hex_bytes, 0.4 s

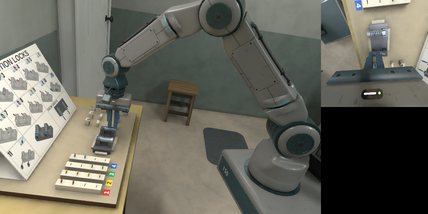R -104 479 723, 0 100 1, -100 0 2, 9. Base. Camera 1390, 7 47 88, 99 -14 0

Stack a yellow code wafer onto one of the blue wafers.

A1A7F97BC800800800E9E800800800
